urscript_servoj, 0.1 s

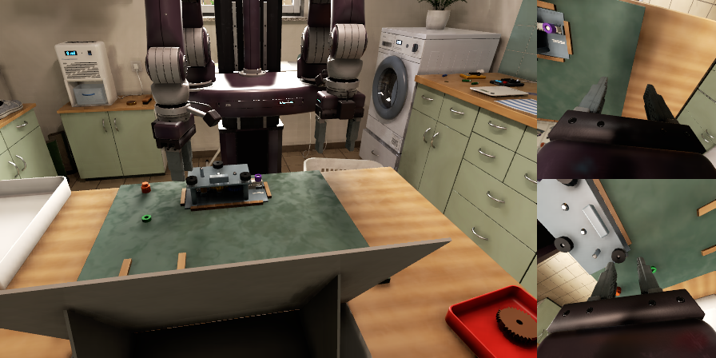R joints 5 15 32 109 0 24 103, 379 -216 111, -1 0 -100, 95 -31 0, 37. L joints -9 15 21 115 0 29 9, 379 137 148, 0 0 -100, 0 100 0, 65. Torso joints 788. Base. Camera 1026 -135 444, -86 15 -49, 17 99 1
servoj([0.0842, 0.2554, 0.5619, 1.9086, -0.0031, 0.4205, 1.8045]) # right
rq_move(153) # right
servoj([-0.1609, 0.2604, 0.3711, 2.0098, 0.0071, 0.4999, 0.1516]) # left
rq_move(80) # left
set_torso([0.788])
set_base([0.000, 0.000, 0.0000])

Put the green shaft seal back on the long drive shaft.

servoj([0.2032, 0.3467, 0.5463, 1.8142, -0.0036, 0.4423, 1.3606]) # right
servoj([-0.1612, 0.2618, 0.3707, 2.0082, 0.0065, 0.5008, 0.1525]) # left
set_base([0.000, 0.000, -0.0001])
